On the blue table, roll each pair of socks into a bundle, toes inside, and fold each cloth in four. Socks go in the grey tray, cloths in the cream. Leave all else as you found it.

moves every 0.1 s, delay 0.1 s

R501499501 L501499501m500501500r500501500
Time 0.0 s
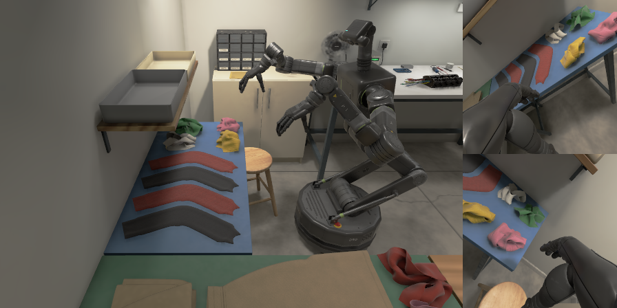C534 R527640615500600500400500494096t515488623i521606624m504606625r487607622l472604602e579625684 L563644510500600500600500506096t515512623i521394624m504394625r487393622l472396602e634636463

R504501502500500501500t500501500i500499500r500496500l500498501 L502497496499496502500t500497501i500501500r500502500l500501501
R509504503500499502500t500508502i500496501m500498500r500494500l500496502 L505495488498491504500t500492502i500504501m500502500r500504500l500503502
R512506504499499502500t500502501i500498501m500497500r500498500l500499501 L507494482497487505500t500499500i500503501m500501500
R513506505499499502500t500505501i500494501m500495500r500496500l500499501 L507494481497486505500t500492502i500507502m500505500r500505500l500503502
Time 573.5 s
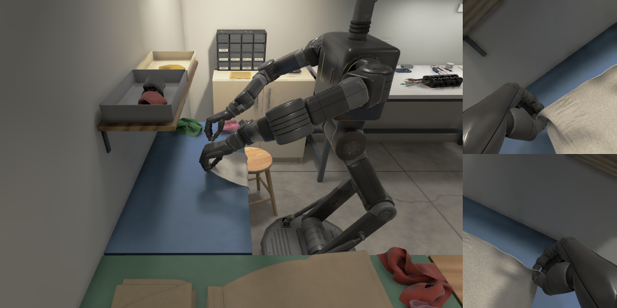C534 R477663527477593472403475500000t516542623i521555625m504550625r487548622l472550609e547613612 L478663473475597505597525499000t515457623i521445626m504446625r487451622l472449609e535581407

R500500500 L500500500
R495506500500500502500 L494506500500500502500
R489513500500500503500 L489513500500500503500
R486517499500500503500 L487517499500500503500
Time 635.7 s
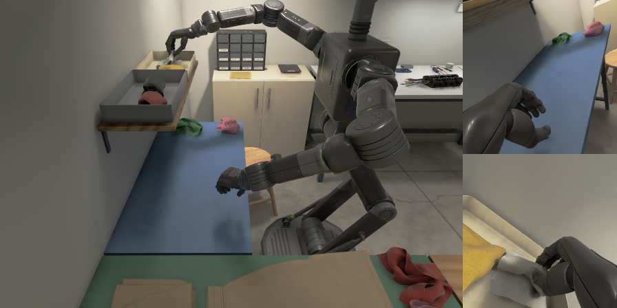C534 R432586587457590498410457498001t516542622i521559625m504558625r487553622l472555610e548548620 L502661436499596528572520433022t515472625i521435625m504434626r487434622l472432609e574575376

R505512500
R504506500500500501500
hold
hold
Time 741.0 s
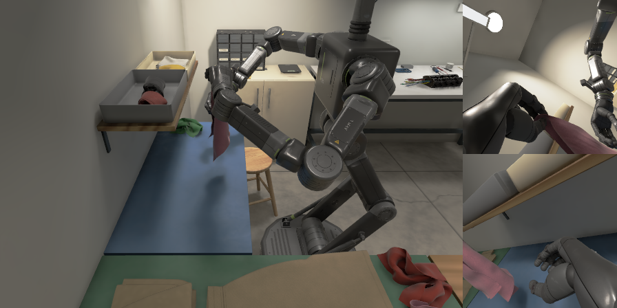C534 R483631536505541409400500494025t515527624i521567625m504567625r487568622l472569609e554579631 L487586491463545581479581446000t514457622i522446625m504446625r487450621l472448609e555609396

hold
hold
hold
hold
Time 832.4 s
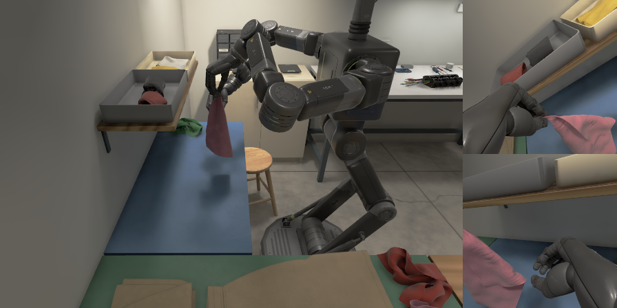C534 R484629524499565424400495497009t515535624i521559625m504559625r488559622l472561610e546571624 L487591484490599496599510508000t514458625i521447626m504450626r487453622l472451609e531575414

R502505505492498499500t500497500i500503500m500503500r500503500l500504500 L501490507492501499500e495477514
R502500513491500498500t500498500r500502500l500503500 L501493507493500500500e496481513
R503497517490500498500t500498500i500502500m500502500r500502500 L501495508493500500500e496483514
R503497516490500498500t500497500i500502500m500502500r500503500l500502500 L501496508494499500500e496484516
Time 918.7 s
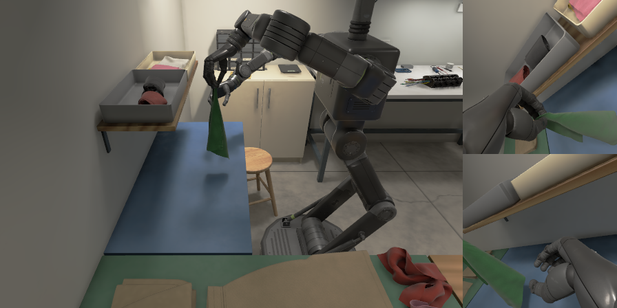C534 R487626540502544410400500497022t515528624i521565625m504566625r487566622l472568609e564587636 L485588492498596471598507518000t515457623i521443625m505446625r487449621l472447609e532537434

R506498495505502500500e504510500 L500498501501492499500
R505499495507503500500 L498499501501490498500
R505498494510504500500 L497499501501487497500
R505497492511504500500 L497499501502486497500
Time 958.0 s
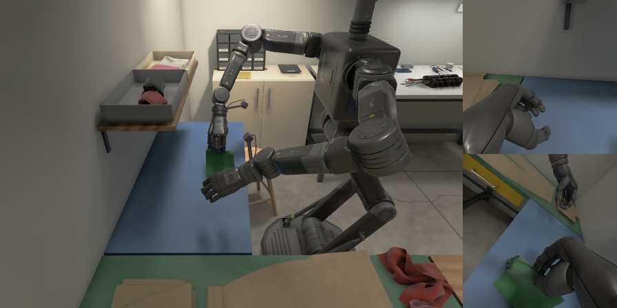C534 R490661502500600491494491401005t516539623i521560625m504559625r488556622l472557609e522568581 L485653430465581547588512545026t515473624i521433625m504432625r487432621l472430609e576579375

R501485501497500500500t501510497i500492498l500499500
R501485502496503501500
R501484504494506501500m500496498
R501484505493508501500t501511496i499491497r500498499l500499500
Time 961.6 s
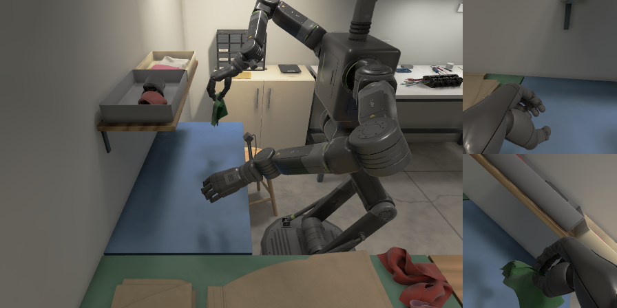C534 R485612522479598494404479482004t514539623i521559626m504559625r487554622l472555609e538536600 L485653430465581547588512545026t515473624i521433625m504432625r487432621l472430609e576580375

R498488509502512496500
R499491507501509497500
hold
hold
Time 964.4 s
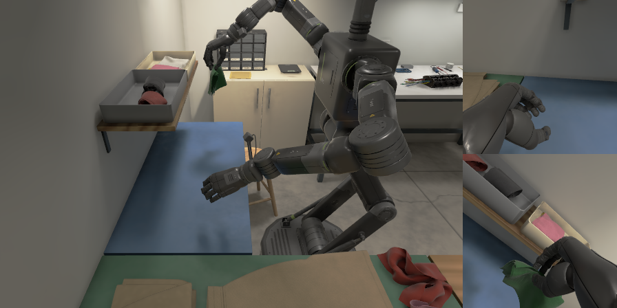C534 R481589550484599503401484496004t514539623i521558626m504558625r487554622l472555609e554531616 L485653430465581547588512545026t515473624i521433625m504432625r487432621l472430609e576580375

R497479525
R494480526501500500500
R492481527502501500500
R490481527502501500500e509500507
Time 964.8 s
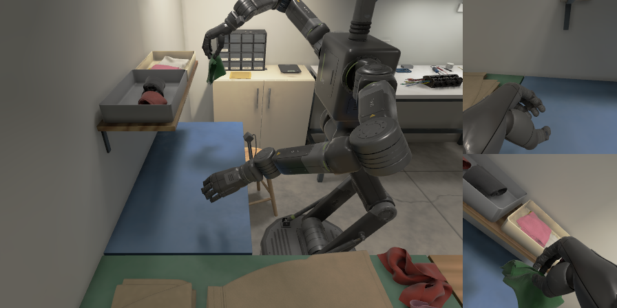C534 R479581560484599504401484497004t514539623i521558626m504558625r487554622l472555609e560532622 L485653430465581547588512545026t515473624i521433625m504432625r487432621l472430609e576580375

R490482527502500500500e509500506
R491482527502500501500e508501506
R491481527502501501500
R491481527
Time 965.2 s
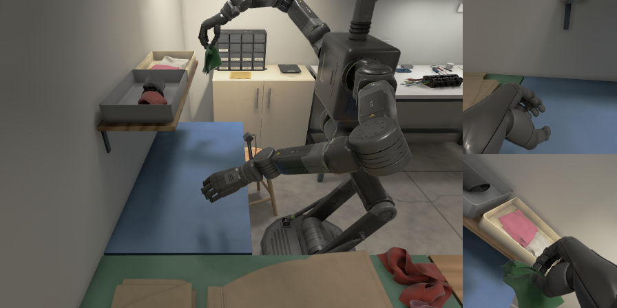C534 R475574571484598507401484497004t514539623i521558626m504558625r487554622l472555609e564533624 L485653430465581547588512545026t515473624i521433625m504432625r487432621l472430609e576580375

R490483525502500500500
R486487518
R482492509
R480495504
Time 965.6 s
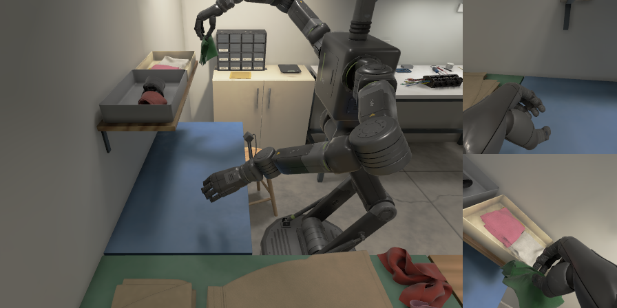C534 R469566582484598509401484497004t514539623i521558626m504558625r487554622l472555609e564534625 L485653430465581547588512545026t515473624i521433625m504432625r487432621l472430609e576579375

R480495503e489496490
R481498502e489496489
R482501501
R482503500
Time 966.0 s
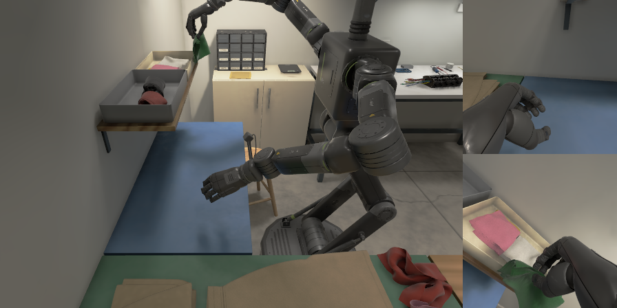C534 R460565583484598510401484497004t514539623i521558626m504558625r487554622l472555609e559532621 L485653430465581547588512545026t515473624i521433625m504432625r487432621l472430609e576579375

R482503499500500501500
R482503499
R483503500
R484505500500501501500
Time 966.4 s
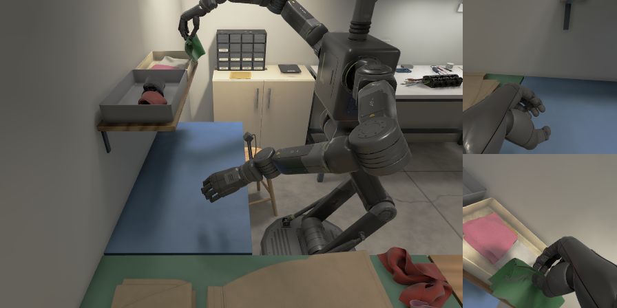C534 R452567583483598510401484496004t514539623i521558626m504558625r487554622l472555609e553533617 L485653430465581547588512545026t515473624i521433625m504432625r487432621l472430609e576580375

R486507500500500502500
R487508499500500502500
R487508500
R486508500e491504492
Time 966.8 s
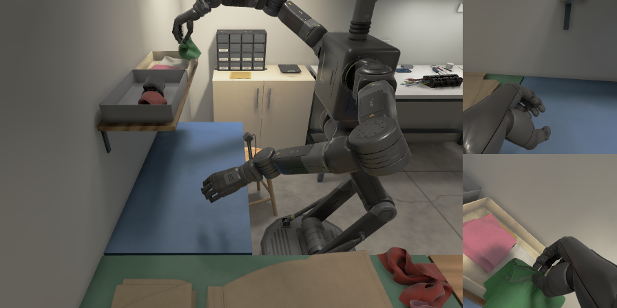C534 R444571582482598510402482497004t514539623i521558626m504558625r487554622l472555609e548535613 L485653430465581547588512545026t515473624i521433625m504432625r487432621l472430609e576580375

R486509500500500502500m500496498e491503492
R487508500
R488509500
R488508500499500501500
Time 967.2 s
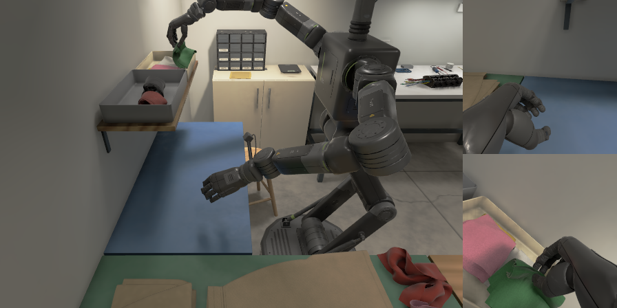C534 R438575582480598510402481497004t514539623i521558626m504558625r487554622l472555609e544537610 L485653430465581547588512545026t515473624i521433625m504432625r487432621l472430609e576580375

R488509500
R488508500500500502500
R489508500
R494504500
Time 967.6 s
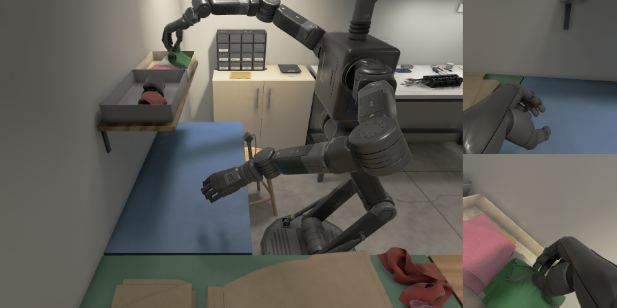C534 R433579581479597509402480497004t514539623i521558626m504558625r487554622l472555609e540540607 L485653430465581547588512545026t515473624i521433625m504432625r487432621l472430609e576580375

hold
hold
hold
hold
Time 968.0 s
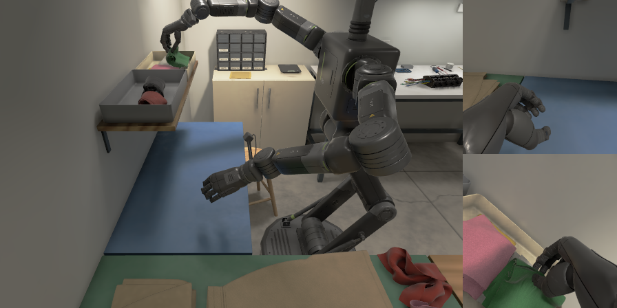C534 R431580581479597509402479497004t514539623i521558626m504558625r487554622l472555609e539542606 L485653430465581547588512545026t515473624i521433625m504432625r487432621l472430609e576580375

hold
hold
R496502501
R492505500
R490506500500500501500
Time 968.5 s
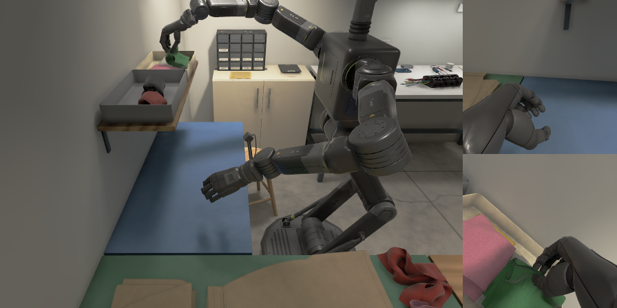C534 R429581581479597509402479497004t514539623i521558626m504558625r487554622l472555609e538542605 L485653430465581547588512545026t515473624i521433625m504432625r487432621l472430609e576580375

R490505500
R490505500500500502500
R490505500
R492506501
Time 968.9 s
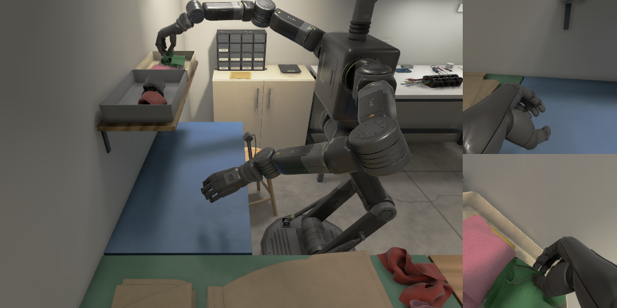C534 R424584581477597509403477497004t514539623i521558626m504558625r487554622l472555609e535545602 L485653430465581547588512545026t515473624i521433625m504432625r487432621l472430609e576580375

R494507500500500501500
R494507501
R495506501
R498504500
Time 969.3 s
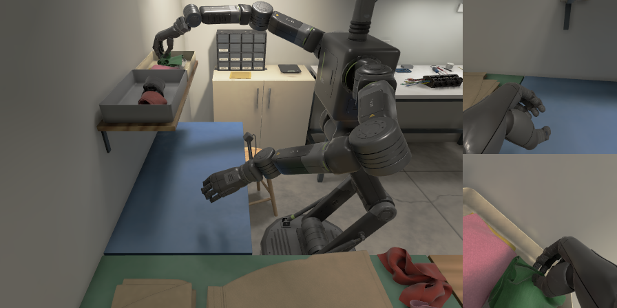C534 R421587581476597509403477497004t514539623i521558626m504558625r487554622l472555609e532548599 L485653430465581547588512545026t515473624i521433625m504432625r487432621l472430609e576580375

R500501500500500501500
R501499501
hold
hold
hold
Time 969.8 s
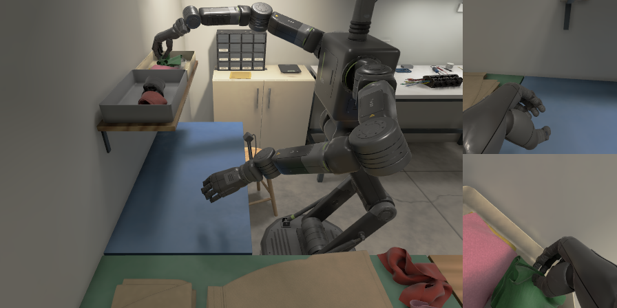C534 R420588581476597509403476497004t514539623i521558626m504558625r487554622l472555609e532549599 L485653430465581547588512545026t515473624i521433625m504432625r487432621l472430609e576580375

R506496501e503493502
R510493501500500499500
R512491502
R512492502500500499500
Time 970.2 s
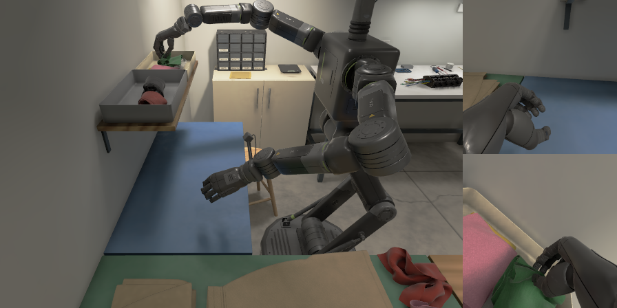C534 R423586581476597509403477497004t514539623i521558626m504558625r487554622l472555609e533547600 L485653430465581547588512545026t515473624i521433625m504432625r487432621l472430609e576580375

R512492502
R511492501499500499500
R512491501499500498500
R513489501
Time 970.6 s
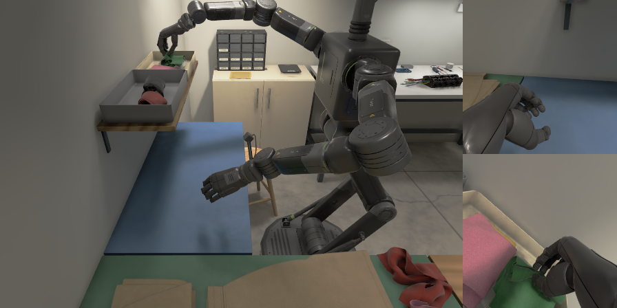C534 R427584581477597509403478497004t514539623i521558626m504558625r487554622l472555609e536544603 L485653430465581547588512545026t515473624i521433625m504432625r487432621l472430609e576580375

R514489501
R514488502500500499500
R514489502
R514488501500500499500
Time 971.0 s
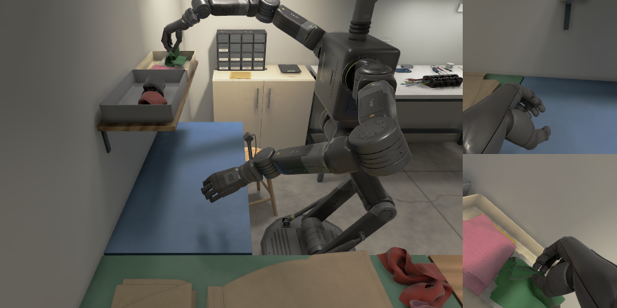C534 R433579581479597509402480497004t514539623i521558626m504558625r487554622l472555609e540541607 L485653430465581547588512545026t515473624i521433625m504432625r487432621l472430609e576580375

R513489501
R513487501500500499500e508490503
R513487502
R513486502500500499500
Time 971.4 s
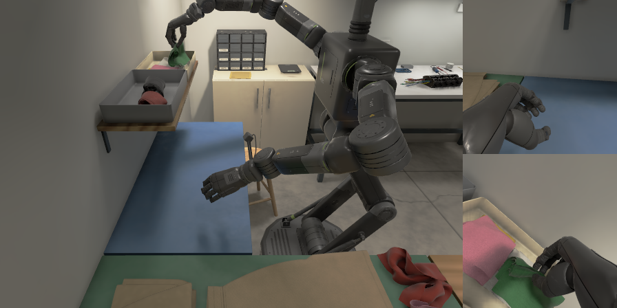C534 R438574582480598509402481497004t514539623i521558626m504558625r487554622l472555609e543538609 L485653430465581547588512545026t515473624i521433625m504432625r487432621l472430609e576580375

R512487502
R511487501500500499500
R509486501
R507485500500500499500
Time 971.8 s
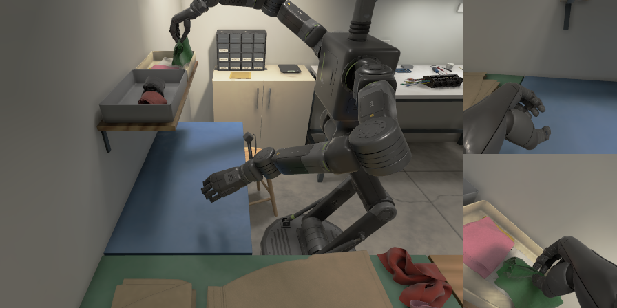C534 R443569582482598509402482497004t514539623i521558626m504558625r487554622l472555609e547535611 L485653430465581547588512545026t515473624i521433625m504432625r487432621l472430609e576580375

R506485501
R505485501
R505485501
R505486500
